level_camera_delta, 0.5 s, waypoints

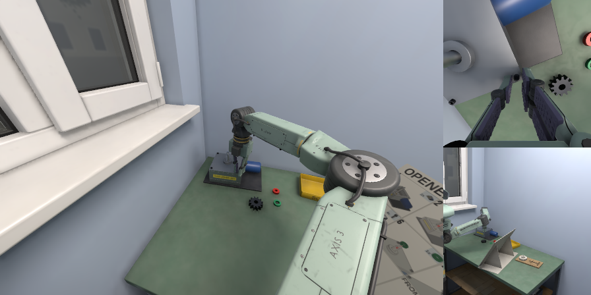R 76 434 531, -1 100 0, 81 0 -58, 16. Base. Camera 535, 0 51 86, 100 0 0

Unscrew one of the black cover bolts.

R498500506500638500500 B500500500
